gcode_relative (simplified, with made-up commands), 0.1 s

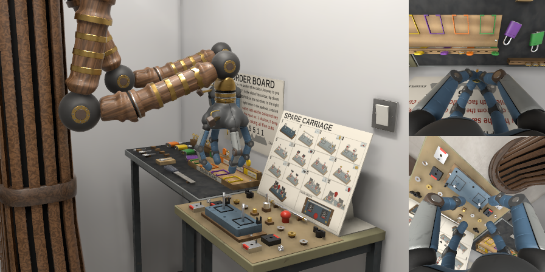R 374 -304 184, 0 0 -100, 10 100 0, 78, tips 0 -49 179, 49 0 179, 0 48 179, -48 0 179. L 684 207 182, 11 0 -99, -70 71 -7, 3, tips 0 11 178, 11 0 178, 0 -12 177, -11 -1 178. Base. Camera -354 -1538 598, 46 86 -23, 88 -47 0

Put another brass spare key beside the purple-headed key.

T1 G91 G1 X0.0 Y0.0 Z0.0 A0.0 B0.0 C0.0 S78.4
T2 G91 G1 X-3.7 Y-23.0 Z-0.3 A0.2 B0.6 C0.2 S0.0
